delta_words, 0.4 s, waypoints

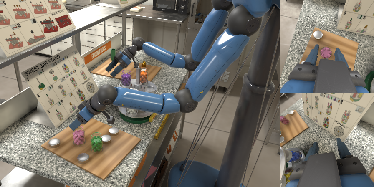R -139 619 1315, -67 64 -36, -48 0 88, 62. L -235 653 877, -60 77 23, 36 0 93, 55. Base. Camera 1623, 2 50 87, 100 -4 0

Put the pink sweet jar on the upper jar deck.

R right 0 L left 1 down 26 away 1 tipaway 0
